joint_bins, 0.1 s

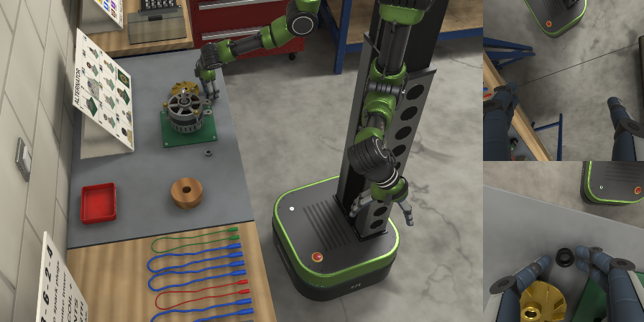R joints 20 0 70 -40 -56 -100, 414 -403 19, -1 3 -100, -16 99 4, 35, tips 0 -27 146, 12 25 147, -12 25 147. L joints 51 -14 124 -42 -106 -101, 199 481 256, 0 0 -100, -81 59 0, 126, tips 0 75 145, 12 -74 147, -12 -74 147. Torso joints 832. Base. Camera 798 1129 1439, -20 -62 -76, -94 34 -3

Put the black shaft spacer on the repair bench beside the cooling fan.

128 126 137 131 122 123 54 128 130 128 128 126 128 128 126 128 128 128 128 128 128 128 255 128 128 128 128 128 128 128 128 128 128 128 128 128
